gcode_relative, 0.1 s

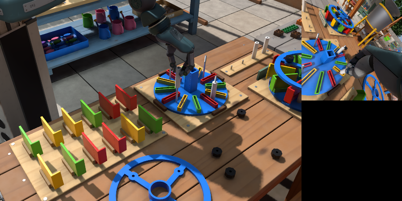R 617 75 137, 1 -2 -100, 99 14 0, 5, tips 16 35 124, 21 52 125, 4 57 125. Base. Camera 952 -660 680, -39 66 -64, 86 51 0

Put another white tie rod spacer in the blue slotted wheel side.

G91 G1 X0.4 Y-0.8 Z-12.8 A0.0 B0.0 C0.0 S0.0
